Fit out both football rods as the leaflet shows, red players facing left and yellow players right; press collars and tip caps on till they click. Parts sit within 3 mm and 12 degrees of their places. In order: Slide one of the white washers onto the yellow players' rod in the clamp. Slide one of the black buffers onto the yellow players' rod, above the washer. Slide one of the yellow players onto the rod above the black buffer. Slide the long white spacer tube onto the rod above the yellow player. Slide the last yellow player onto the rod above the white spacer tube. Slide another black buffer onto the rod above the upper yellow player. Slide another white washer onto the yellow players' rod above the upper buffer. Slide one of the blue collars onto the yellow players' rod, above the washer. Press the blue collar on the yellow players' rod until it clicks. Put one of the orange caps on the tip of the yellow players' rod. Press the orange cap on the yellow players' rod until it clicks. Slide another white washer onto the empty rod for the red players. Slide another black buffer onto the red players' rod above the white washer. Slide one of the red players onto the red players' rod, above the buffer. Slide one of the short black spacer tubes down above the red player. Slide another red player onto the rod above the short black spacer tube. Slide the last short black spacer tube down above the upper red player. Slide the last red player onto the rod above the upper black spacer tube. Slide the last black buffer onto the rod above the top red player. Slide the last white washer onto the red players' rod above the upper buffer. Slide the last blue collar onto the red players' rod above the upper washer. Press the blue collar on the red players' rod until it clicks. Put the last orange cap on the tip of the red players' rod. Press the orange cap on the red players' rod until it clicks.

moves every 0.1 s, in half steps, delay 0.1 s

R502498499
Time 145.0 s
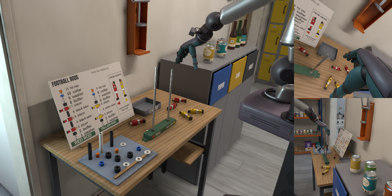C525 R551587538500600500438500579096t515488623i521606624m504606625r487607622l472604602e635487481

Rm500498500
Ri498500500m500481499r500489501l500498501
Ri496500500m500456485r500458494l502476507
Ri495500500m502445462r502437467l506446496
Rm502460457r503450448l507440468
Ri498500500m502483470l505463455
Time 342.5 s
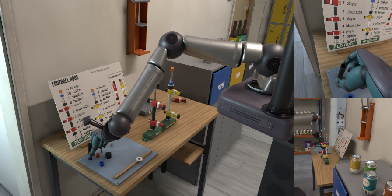C525 R449658462457590492482500598017t515525625i515569626m506544574r490540566l478539560e525554484

Rt500506499i500495500
Rt499506499i500495500
Rt499505500i500494500
Rt500504500i501494500
Rt500502499i500497499
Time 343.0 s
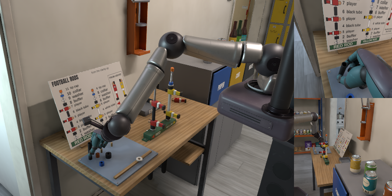C525 R448658462457590492482500598004t515534625i515561626m506544574r490540566l478539560e525554484

Rt501506497i501493497m500500498r500501498l501500499
Rt501511496i501490496m500500497r500500497l501500497
R502490499i502490496m500500497
R502472499t501512497m500500497r500500497l501500497
R504454501m500500497r500500497
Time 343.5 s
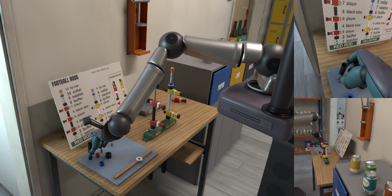C525 R448658462457590492482500598002t515534624i516559625m506544572r490540564l479539557e525554484

R507442502500502500500m500500497r500500497l500500498
R519430509501506502500i501490497m500500497r500500497l500500498
R537418521499512502500
R557406532499518502500m500500497r500500497l500501498
R571398538499524502500
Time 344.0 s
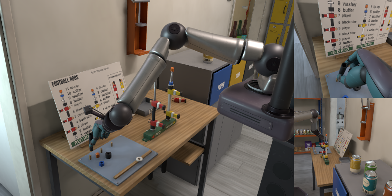C525 R451646463456590494485500599002t515535624i516560625m506544568r491540560l479539554e527544487

R579396544501528502500i502489496m500500497r499501498l500501498e541416542
R584396547501532502500
R587396550500536500500m500501497l500501499
R587398550500538500500r500501499
R588400552500542500500
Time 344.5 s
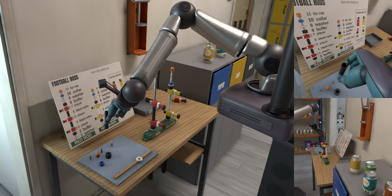C525 R466625472454589502505500600002t515535624i516559625m507545564r490541557l478541552e536526496

R588402552500546500500
R588404554500548500500t502511496r500502499l500501499
R588404554501546498500
R589404556501544498500
R589402556499540498500e577432524
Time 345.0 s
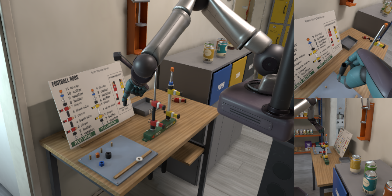C525 R484605483456589516535500594002t515535624i516559625m507545562r490543556l478542551e548510501

R589402558499534498500
R589402558499528498500
R589402558499522498500
R589402556499520498500
R585406557499516498500
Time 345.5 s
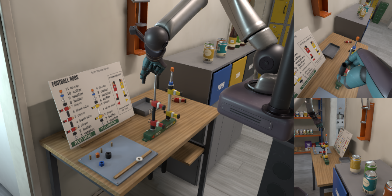C525 R502585495462589525555500583002t516535624i516559625m507545562r490543556l478542550e567495504

R577414557499514498500
R560430551499510498500e595456483
R539454543499508498500e564476490
R521474529
hold
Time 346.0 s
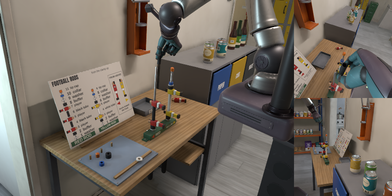C525 R517569506465590528563500578002t516535624i516559625m507545562r490543556l478542550e589483501

R504494507
hold
hold
hold
R495504505501500498500
R488508510501500496500
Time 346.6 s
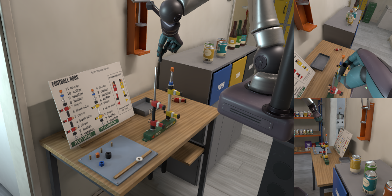C525 R517568508466590528564500577002t516535624i516559625m507545562r490543556l478542550e591483500

R483512513500500494500
R481514514500500494500
R487518512
R493522506501500498500
R499524502
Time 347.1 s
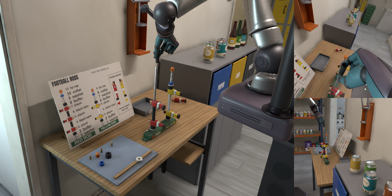C525 R514570511470591528564497577002t516535624i516559625m507545562r490543556l478542550e586486504

R502526499
R504530501
R504534501
R504544499
R504558499
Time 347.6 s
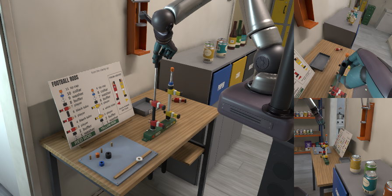C525 R513576511470591529564497577002t516535624i516559625m507545562r490543556l478542550e582488506

R502578499
R502600499
R502616499
R504622499e428572533
R504612499
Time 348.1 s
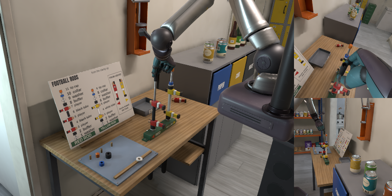C525 R513593511470591529564496577002t515535624i516559625m507545562r490543556l478542550e573496510

R504598499
R504572499
R502550499
R502526501
hold
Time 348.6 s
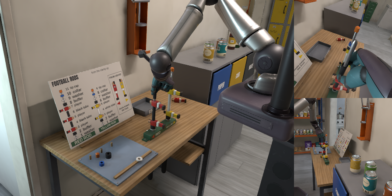C525 R513613511470591529564497577002t515535624i516559625m507545562r490543556l478542550e562508515

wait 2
Rt501508498i501492498
Rt500503499i500497499
Rt500499500i500501500
Rt500497500i500503500
Rt500495500i500505500
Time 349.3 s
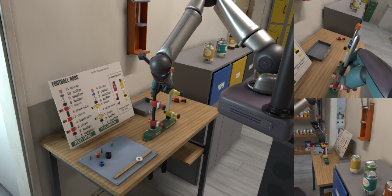C525 R513614511470591529564497577004t515534624i516560625m507545562r490543556l478542550e561509515

Rt500491500i499508500m500499505r500498504l500498504
Rt500493500i499506500m500497506l501497504
Rm500499507r500498507l500499504
R505498496m500500503l500500502
R516492489m500500502r500500504l500500502
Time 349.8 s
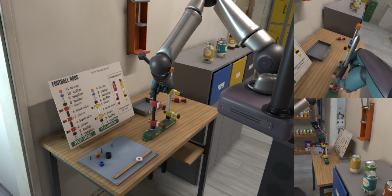C525 R513614511470591529564497577016t515525624i515569625m507543568r490541560l478540554e561509515

R527484480m500500502r500500502
R539478476r500500502l500500502
R549476482m500500502r500500502
R565474502500498500500m500500502l501500502
R583472528m500500502e574454512
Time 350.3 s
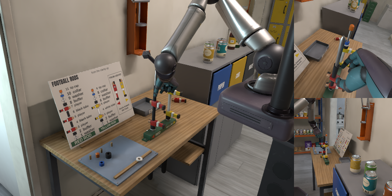C525 R519611508470591529564497577016t515525624i515569625m507543571r490540565l478540557e563506514

R598472553498496501500m500500502e600446515
R606474572498494501500l500500501e620442511
R602482587498490501500l500499501
R597494599500488500500
R583510609500486500500
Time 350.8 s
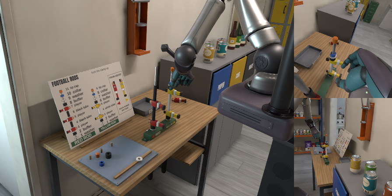C525 R537606518468591527561498579016t515525624i515569625m507543574r490541566l479539559e583495515

R567526616500482500500
R549542621500480500500e573512537
R535554623500478500500e561532553
R523562623501476502500e552550564
R514568621501476502500e546560566
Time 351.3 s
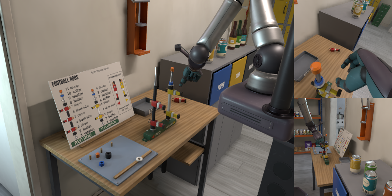C525 R550612542465591522550498586016t515525624i515569625m507543574r490540566l479539559e602493520

R511572619501476502500e544566566
R511572619501476502500
R514570621501476502500
R516570622501476502500
R520570621501478502500
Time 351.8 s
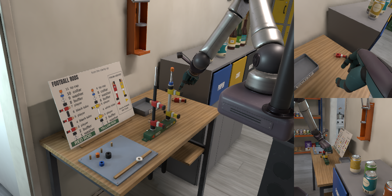C525 R553626567461591515534499594016t515525624i515569625m507543574r490540566l479539559e611506532

R525568622501478502500
R529566623501480502500
R533564622501482502500e548582538
R531566616501482502500e546590537
R526566607501484504500e537590533
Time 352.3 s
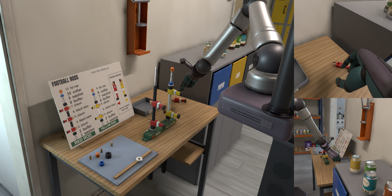C525 R558640591458590508520500598016t515525624i515569625m507543574r490540566l479539559e620520541

R515560583501488502500e520582527
R503550555501492502500e508566521
R498532530e502546514
Re496522507
hold
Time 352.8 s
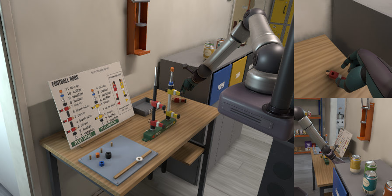C525 R561652607457590504511501599016t515525624i515569625m507543574r490540566l479539559e625535546

hold
R499500498
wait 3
R498498499
hold
hold
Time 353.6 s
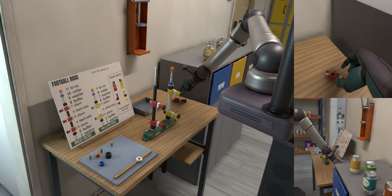C525 R561653608456590505511500599016t515525624i515569625m507543574r490540566l479539559e624536546

hold
R495510497
R489522499
R481540499
R475550501
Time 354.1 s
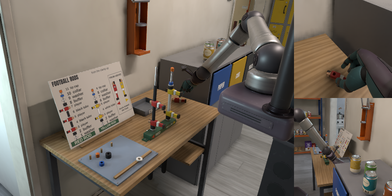C525 R560655608456590504511500599016t515525624i515569625m507543574r490540566l479539559e623538547

R475552499500502500500
R479542500
R487526499
hold
hold
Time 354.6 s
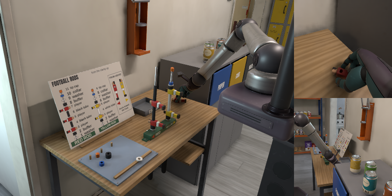C525 R555664608456590505512501599016t515525624i515569625m507543574r490540566l479539559e619546549

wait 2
Rt500504500i500495500
hold
Rt500504500i500495500
Rt500503500i501495500
Rt500503500i501495500
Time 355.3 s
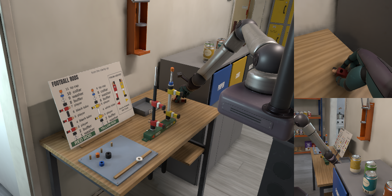C525 R555664608456590505512500599010t515529624i515565625m507543574r490540566l479539559e619547549

Rt500503500i501495500
Rt500501499i500498499
Rt501508498i501492497m500501499r500500498l500501499
Rt501514496i502486495m500500497r500500497l501500497
Rt501516495i502485495l501500497
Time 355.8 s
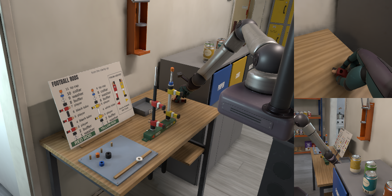C525 R555664608456590505512500599007t515530624i516561625m507543574r490540566l479539559e619547549

R501488496t501516495i502485495m500500497r500500497l501501497
R500472492501502502500m500500497r500500497l501500497
R498446478502506506500m500500497r500500497l500500498
R494422456503512512500m500500497r500500497l500500498
R490406430503518518500
